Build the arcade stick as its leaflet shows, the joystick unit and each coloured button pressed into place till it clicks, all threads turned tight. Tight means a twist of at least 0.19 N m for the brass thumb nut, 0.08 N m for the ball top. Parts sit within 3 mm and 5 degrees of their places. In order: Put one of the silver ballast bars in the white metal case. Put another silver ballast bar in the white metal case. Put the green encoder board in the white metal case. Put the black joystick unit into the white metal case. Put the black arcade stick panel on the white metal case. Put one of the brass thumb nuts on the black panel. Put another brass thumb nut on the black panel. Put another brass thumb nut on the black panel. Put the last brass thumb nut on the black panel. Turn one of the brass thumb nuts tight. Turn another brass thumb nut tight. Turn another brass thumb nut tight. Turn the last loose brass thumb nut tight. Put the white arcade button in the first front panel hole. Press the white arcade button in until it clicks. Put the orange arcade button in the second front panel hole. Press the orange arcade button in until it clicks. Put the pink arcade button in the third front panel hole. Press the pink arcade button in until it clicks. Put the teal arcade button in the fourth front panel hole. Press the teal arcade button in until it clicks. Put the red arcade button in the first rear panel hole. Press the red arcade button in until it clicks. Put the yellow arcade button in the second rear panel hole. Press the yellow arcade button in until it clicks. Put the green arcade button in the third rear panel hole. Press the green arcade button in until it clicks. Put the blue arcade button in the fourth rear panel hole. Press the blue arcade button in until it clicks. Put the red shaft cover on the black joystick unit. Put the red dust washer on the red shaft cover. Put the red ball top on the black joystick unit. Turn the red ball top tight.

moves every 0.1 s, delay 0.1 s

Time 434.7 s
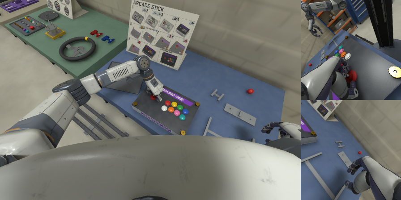C562 R623624271500600500523500597024t515527624i523566625m506567625r491540566l478540559e579609184 L503649332500600500427500568019t517478607i517431608m507456564r490458558l479459552e421595305 E497562

Lt499498499i500504498
Lt500499500i500502500
Lt500501500i500499500
Lt500504500i500497500
Lt499506500i500494500
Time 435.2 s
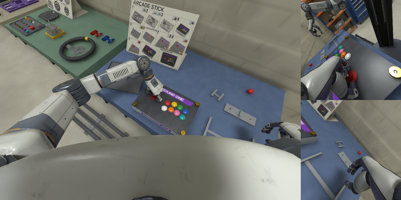C562 R623624271500600500523500597024t515527624i523566625m506567625r491540566l478540559e579609184 L503649332500600500427500568020t517478607i517431609m507456564r490458558l479459552e421595305 E497562

Lt499504500i499493500m500501504r500501504l500502502
Lt499502499i499495499m500500506l501502503
Lt500500499i499498499m500501507l500501506
Lm500500506r500500502l500500504
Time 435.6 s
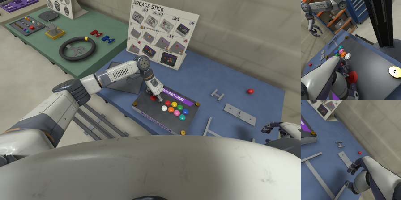C562 R623624271500600500523500597024t515527624i523566625m506567625r491540566l478540559e579609184 L503649332500600500427500568028t516483607i516423608m507456569r490459561l479461555e421595305 E497562

Lr500500502l500500503
Lr500500502l500500502
Lr500500502
Lr500500502
Lr500500502
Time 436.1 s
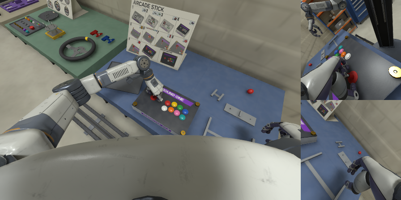C562 R623624271500600500523500597024t515527624i523566625m506567625r491540566l478540559e579609184 L503649332500600500427500568028t516483607i516423608m507457574r490459565l478461559e421595305 E497562

Rt500499500i500502501m500499500 Ll501500500
Rt500491502i499512503m500492496 Lr500501501
Rt500477502i497525502m499479478
Rt500467500i494532499m500478461
Rt501470497i495527496m500487458
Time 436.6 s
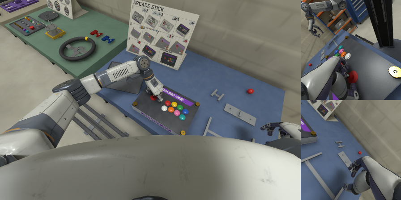C562 R623624271500600500523500597047t515507627i521591628m505546603r491540566l478540559e579609184 L502649332500600500427500568028t516483607i516423608m507457574r490460566l479461559e421595305 E497562

Ri495515496m501496476
Rt500492498m501499491
Rm500500495
Rm500501496
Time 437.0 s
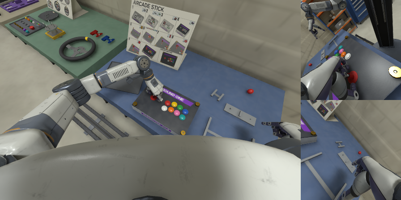C562 R623624271500600500523500597070t515488623i516604624m506543577r491540566l478540559e579609184 L503649332500600500427500568028t516483607i516423608m507457574r490460566l479461559e421595305 E497562

hold
R503501505499501501500t500511501i499488501 L500495500
R508503513498504502500 L500485500
R517507525497507504500t500514501i500487501 L500471501e494486506
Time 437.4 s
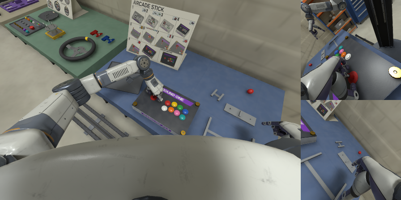C562 R624624272499600500524501597061t515494624i515597626m506544574r491540566l478540559e580609185 L503647332500600500427500568028t516483607i516423608m507457574r490460566l479461559e421595305 E497562

R524511536496510506500t500512500i500489500 L500458502500499500500e493481508
R530513545495513508500t500512500i500489500 L495455508500492500500e487480506
R532513549494514508500t500512500i500490500 L485461517499482500500
R532513549494514508500t500506500i500496500 L477474526499474500500
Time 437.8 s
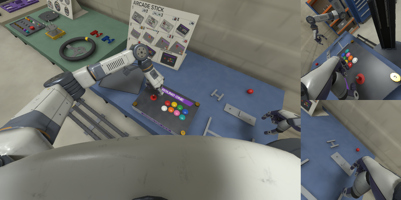C562 R633629287489599494538510592039t515509624i515583626m506544574r491540566l478540559e594612197 L501632334500600501422499563028t516483607i516423608m507457574r490460566l479461559e418589308 E497562

R531513549494514508500t501521497i502482497m500500497r499500498l501500498 L473485531500469500500
R532514549494515508500t500502499i500494499m501500500r499500500l501499500 L473492532500467500500
R532514549495514508500t501518497i502481496m500500498r500500498l500500499 L473494532500468499500
R533515549495514508500t500492501i499509501m500500502r500500501l500500501 L473494532500467499500
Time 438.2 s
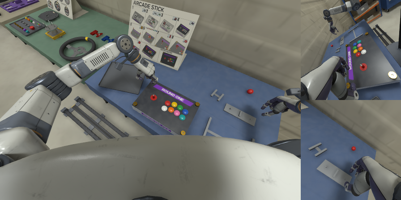C562 R646635306476596489553523581020t515522623i516570624m506543573r490540565l479539559e611610218 L491626346500600500403500525028t516483607i516423608m507457574r490460566l479461559e407586305 E497562

R532514549495514508500l500500501 L473494532500467500500
R531514549495514508500 L473494532500468500500e480491492
R531514548495514507500 L474493532501469500500
R528514543495513507500 L476494529501471500500
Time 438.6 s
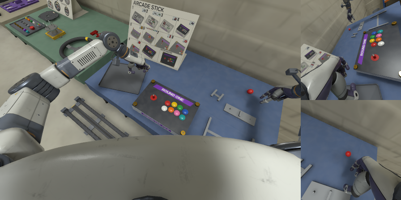C562 R659641328460591487565538566030t515516624i515578625m506544574r490540566l479539560e622601247 L478623360500600500403500474028t516483607i516423608m507457574r490460566l479461559e397583300 E497562

R525511537496511506500 L480496524500475500500
R521510532497510505500 L483497520500479500500
R518511528498508503500 L485500517501483500500
R512516521498505502500 L489506512501487501500
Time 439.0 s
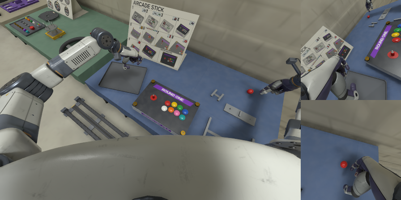C562 R668644340452587489570546554030t515516624i515578625m506544574r490540566l479539560e623594265 L471621368500600500415500448028t516483607i516423608m507457574r490460566l479461559e394581299 E497562

R505517513499503501500 L494511507500492501500
hold
R500504502
hold
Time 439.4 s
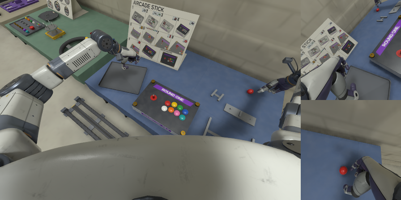C562 R670649345450586489571548551030t515516624i515578625m506544574r490540566l479539560e621588277 L469624371500600500420499440028t516483607i516423608m507457574r490460566l479461559e394582298 E497562

hold
hold
hold
hold
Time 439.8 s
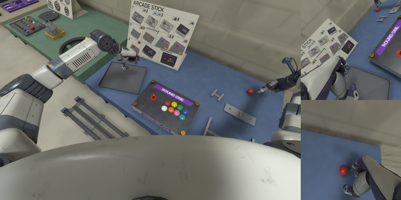C562 R670649345450586489572548551030t515516624i515578625m506544574r490540566l479539560e621589277 L469624371499600500420499440028t516483607i516423608m507457574r490460566l479461559e394582298 E497562

hold
R499501501502495498500
R498501503503490496500
R497502503505486494500
R497501504506485493500
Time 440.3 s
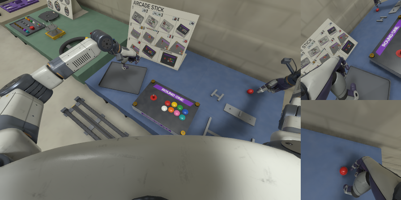C562 R670650346454588488568544558030t515516624i515578625m506544574r490540566l479539560e621591275 L469624371499600500420499440028t516483607i516423608m507457574r490460566l479461559e394582298 E497562

R497502503506485493500
R497501504506485493500
R497502504506484493500
R497502504506484493500
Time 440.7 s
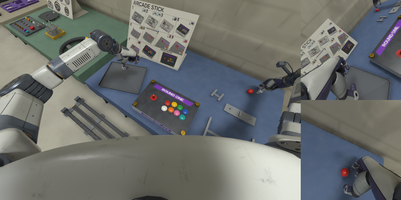C562 R669650347465593487559533573030t515516624i515578625m506544574r490540566l479539560e621594271 L469624371499600500420500440028t516483607i516423608m507457574r490460566l479461559e394582298 E497562

R497502503506484493500
R497502503506484492500
R498502503506484492500
R498502502506484493500
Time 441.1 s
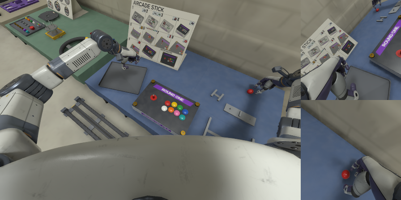C562 R668651348480597488541520589030t515516624i515578625m506544574r490540566l479539560e621597266 L469624371499600500420500440028t516483607i516423608m507457574r490460566l479461559e394582298 E497562

R497502503506485493500
R497502503507485493500
R497503503506484493500
R497503502506485493500
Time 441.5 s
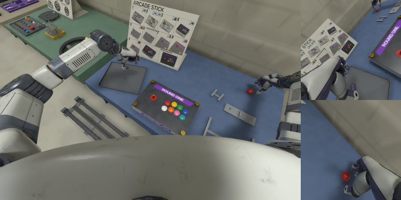C562 R668652350492599494522508597030t515516624i515578625m506544574r490540566l479539560e620599263 L469624371499600500420500440028t516483607i516423608m507457574r490460566l479461559e394582298 E497562

R498508502505487494500
R498513502504490496500
R499517501
R499516500
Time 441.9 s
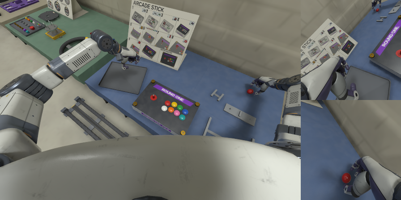C562 R667656351500600499506501600030t515516624i515578625m506544574r490540566l479539560e619601263 L469624371499600500420500440028t516483607i516423608m507457574r490460566l479461559e394582298 E497562

R500511500500500500500
hold
hold
Rt500507500i500494500
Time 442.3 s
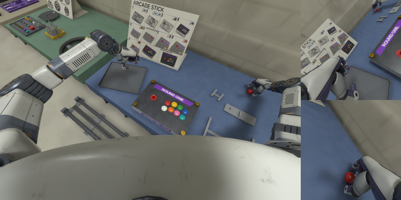C562 R667660351500600500505501600030t515516624i515578625m506544574r490540566l479539560e618602264 L469624371499600500420499440028t516483607i516423608m507457574r490460566l479461559e394582298 E497562

Rt500513500i500488500
hold
Rt500502500i500498500
Rt500505499i501495499m500500498r500500498l500500498
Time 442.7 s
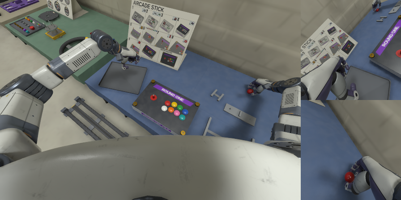C562 R667660351500600499506501600018t515524625i515571626m506544574r490540566l479539560e618602264 L469624371499600500420499440028t516483607i516423608m507457574r490460566l479461559e394582298 E497562

Rt500509498i501491498m500500497r500500497l501500497
Rm500500497
Rt501512497i501489497m500500497r500500497l501501497
Rm500500497r500500497
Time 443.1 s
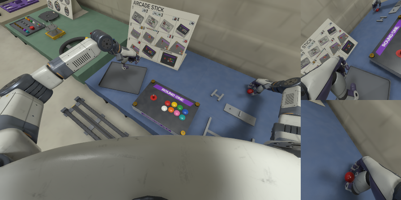C562 R667660351500600499506501600016t515525624i515569625m506544571r490540563l479539556e618602264 L469624371499600500420499440028t516483607i516423608m507457574r490460566l479461559e394582298 E497562

Ri501489498m500500497l500500498
Rm500500497r500500497l500500498
Rm500500497l500500498
R500495500
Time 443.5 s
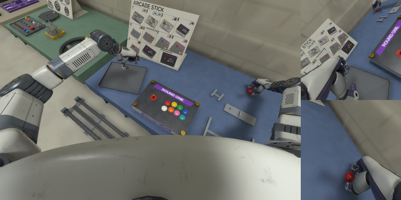C562 R667660351500600499506501600016t515526624i515570625m506544568r490540560l479540554e618602264 L469624371499600500420499440028t516483607i516423608m507457574r490460566l479461559e394582298 E497562

R500485500m500500497r500501498l500501498
R494474499
R482466498500499500500
R467469496m500501498r500501499l500501499e506502470
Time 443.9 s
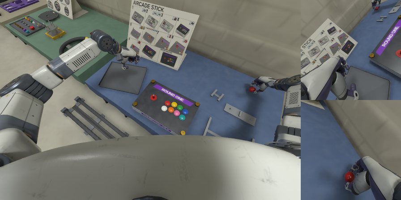C562 R664651350500600499505501600016t515526624i515570625m506544564r490541557l478541552e620601259 L469624371499600500420499440028t516483607i516423608m507457574r490460566l479461559e394582298 E497562

R455479495500498500500 L499500500
R447490494
R444494494500498501500r499501499
R444494494500498501500
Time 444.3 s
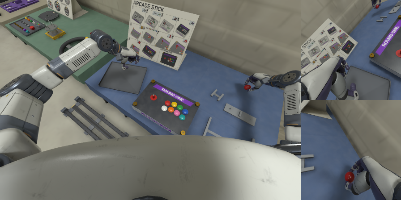C562 R647645349501600500503500600017t515526624i515570625m506545563r490541557l478542551e620603250 L469624371499600500420500440028t516483607i516423608m507457574r490460566l479461559e394582298 E497562

R445493494
R444493494500498501500
R444494494
R445494494499498501500
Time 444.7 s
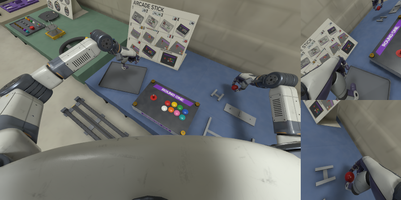C562 R622642346500600500501500600017t515526624i515570625m506545563r490542556l478542551e616609242 L469624371499600500420499440028t516483607i516423608m507457574r490460566l479461559e394582298 E497562

R445494494499498500500
R445493494500498500500
R445493494500498501500e486513502
R445493494500498501500
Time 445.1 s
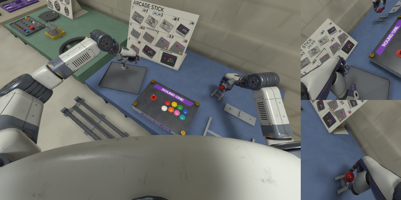C562 R599639343500600500498500600017t515526624i515570625m506545563r490542556l478542551e611614241 L469624371499600500420499440028t516483607i516423608m507457574r490460566l479461559e394582298 E497562

R445493495
R445494494499498500500
R444494494
R444494494500498500500
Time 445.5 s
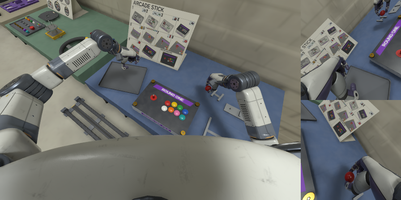C562 R580637341500600499496501600016t515526624i515570625m506545563r490542556l478542551e607618243 L469624371499600500420499440028t516483607i516423608m507457574r490460566l479461559e394582298 E497562

R445493494500498501500
R445493494500498501500
R445493494500498500500
R444493494500498500500
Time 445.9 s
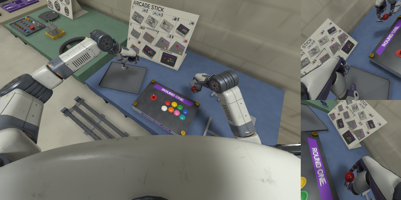C562 R555634338500600499494501600016t515526624i515570625m506545563r490542556l478542551e596624252 L469624371499600500420499440028t516483607i516423608m507457574r490460566l479461559e394582298 E497562

R445493494499498501500
R445494494499498501500
R445493494500498500500
R444493494500498500500
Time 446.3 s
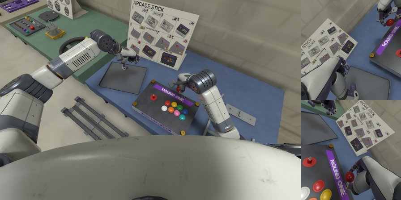C562 R532631335500600499491501600016t515526624i515570625m506545563r490542556l478542551e582629261 L469624371499600500420499440028t516483607i516423608m507457574r490460566l479461559e394582298 E497562

R444493494500498500500
R445494494
R445494494500498501500e470497528
R455498495e487491530
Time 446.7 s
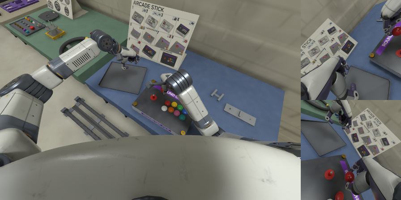C562 R510628333500600499489501599016t515526624i515570625m506545563r490542556l478542551e567630271 L469624371499600500420499440028t516483607i516423608m507457574r490460566l479461559e394582298 E497562

R472507497500499500500e499492519
R487511499e501497505 L501500500
R496507499
hold
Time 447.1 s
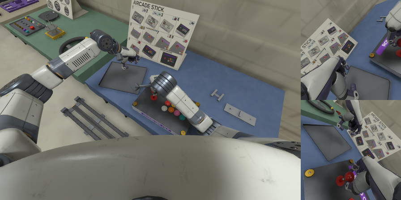C562 R502631332500600499488501599016t515526624i515570625m506545563r490542556l478542551e566628275 L469624371499600500420499440028t516483607i516423608m507457574r490460566l479461559e394582298 E497562

hold
hold
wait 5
R499504500
R499507500
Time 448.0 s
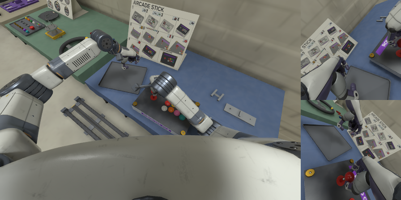C562 R502631332500600499488501599016t515526624i515570625m506545563r490542556l478542551e567628275 L469624371499600500420499440028t516483607i516423608m507457574r490460566l479461559e394582298 E497562

R500509499
R500508499
hold
hold
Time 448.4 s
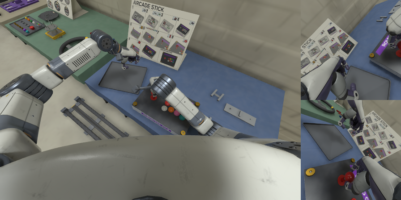C562 R502634332500600499488501599016t515526624i515570625m506545563r490542556l478542551e567629273 L469624371499600500420499440028t516483607i516423608m507457574r490460566l479461559e394582298 E497562

R500500501
hold
hold
R500501500
R500503500
